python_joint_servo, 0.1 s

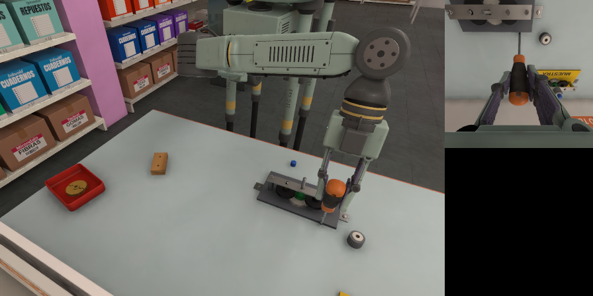R joints -4 113 -81 87 -83 98 -95, 622 423 152, 28 5 -96, -13 99 1, 30. Torso joints 598. Base. Camera 1002 440 520, -64 -45 -63, -57 82 0
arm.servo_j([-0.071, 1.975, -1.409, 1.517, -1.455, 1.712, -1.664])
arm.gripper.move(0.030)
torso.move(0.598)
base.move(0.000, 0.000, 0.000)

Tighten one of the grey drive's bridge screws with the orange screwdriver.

arm.servo_j([-0.099, 1.955, -1.382, 1.445, -1.340, 1.783, -1.683])
arm.gripper.move(0.000)
